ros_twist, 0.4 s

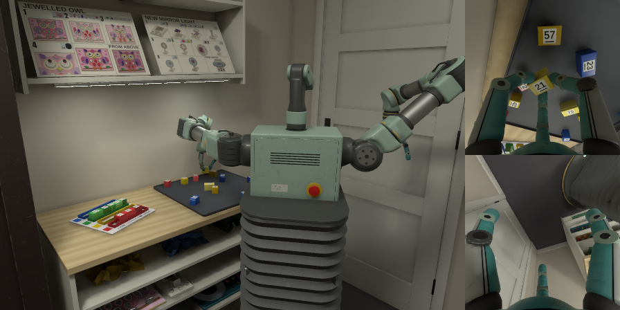R 347 -363 237, 0 0 -100, 0 100 0, 142, tips 0 -82 147, 71 41 147, -71 41 147. L 593 473 76, 0 0 -100, 33 -94 0, 29, tips 0 22 146, 19 -11 146, -20 -11 146. Base. Camera -1050 -6 584, 95 19 -25, 20 -98 -1

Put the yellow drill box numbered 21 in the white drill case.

right_twist: {linear: {x: -0.001, y: 0.001, z: 0.001}, angular: {x: 0.00, y: 0.00, z: 0.00}}
right_gripper: {position: 0.142}
right_thumb: {thumb_x: 0.000, thumb_y: 0.000, thumb_z: 0.000}
right_index: {index_x: 0.000, index_y: 0.000, index_z: 0.000}
right_middle: {middle_x: 0.000, middle_y: 0.000, middle_z: 0.000}
left_twist: {linear: {x: -0.269, y: 0.117, z: 0.026}, angular: {x: 0.01, y: 0.00, z: 0.44}}
left_gripper: {position: 0.014}
left_thumb: {thumb_x: 0.000, thumb_y: 0.000, thumb_z: 0.000}
left_index: {index_x: 0.000, index_y: 0.000, index_z: 0.000}
left_middle: {middle_x: 0.000, middle_y: 0.000, middle_z: 0.000}
cmd_vel: {linear: {x: 0.000, y: 0.000}, angular: {z: 0.000}}
